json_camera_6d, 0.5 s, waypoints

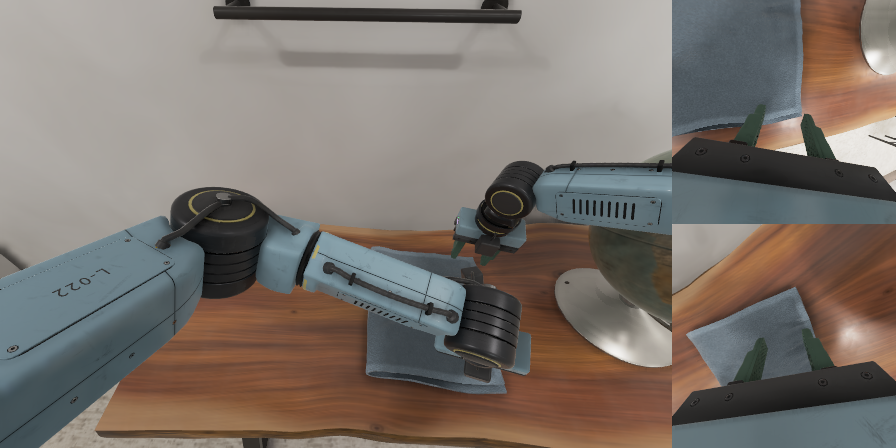R 284 67 634, 2 57 82, 96 23 -19, 50. L 234 213 488, 36 50 79, 88 9 -46, 51. Camera 1350, 0 -71 -71
{"right": {"position": [0.284, 0.067, 0.634], "rotation": [0.294, -0.786, 0.543, 0.956, 0.228, -0.187], "gripper": 0.050}, "left": {"position": [0.234, 0.213, 0.488], "rotation": [0.301, -0.864, 0.404, 0.882, 0.091, -0.462], "gripper": 0.051}}

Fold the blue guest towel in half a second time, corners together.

{"right": {"position": [0.284, 0.123, 0.563], "rotation": [0.747, -0.540, 0.387, 0.664, 0.583, -0.468], "gripper": 0.050}, "left": {"position": [0.174, 0.206, 0.481], "rotation": [0.747, -0.616, 0.250, 0.618, 0.505, -0.602], "gripper": 0.051}}
